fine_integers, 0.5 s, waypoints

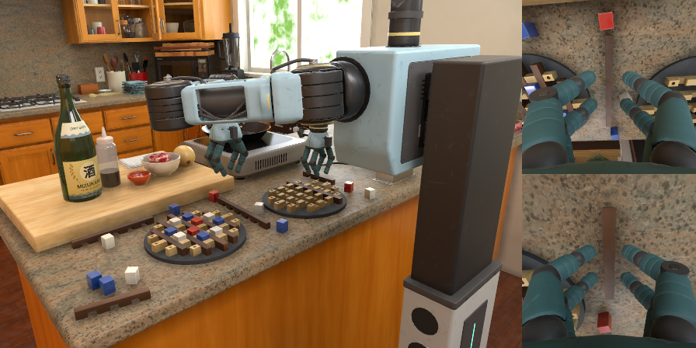R 459 -203 35, 0 1 -100, 0 -100 -1, 28, tips 19 -22 131, 19 22 131, -19 22 131, -19 -22 131. L 471 155 120, 0 0 -100, -4 -100 0, 28, tips 19 22 131, 19 -22 131, -19 -22 131, -19 22 131. Base. Camera -427 784 469, 73 -61 -32, -65 -76 -2
45856,-20303,3455,-31365,27,-12,2761,1858,-2190,13134,1857,2191,13091,-1857,2199,13118,-1857,-2177,13126,47053,15487,11985,-31398,703,-4,2800,1857,2208,13106,1857,-2211,13129,-1857,-2206,13107,-1857,2180,13144,0,0,0

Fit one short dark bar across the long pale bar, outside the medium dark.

45308,-20304,1973,-31390,-2,-6,2837,1858,-2225,13042,1857,2181,13084,-1857,2169,13022,-1857,-2141,13035,47048,15519,11946,-31446,509,54,2793,1857,2144,12992,1857,-2200,13134,-1857,-2140,13019,-1857,2197,13052,14,15,5
